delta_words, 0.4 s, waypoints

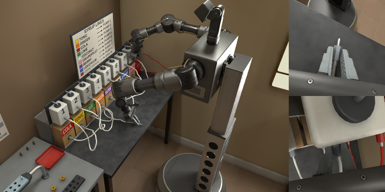R -69 1064 1831, -13 86 50, 42 -40 81, 17. L -31 1277 1313, 54 83 -13, -23 -1 -97, 16. Camera 1295, 1 62 78, 100 -1 0

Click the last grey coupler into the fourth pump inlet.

R near 1 tipaway 1 tipleft 1 close 16 L left 2 down 1 away 1 tipaway 0 close 16
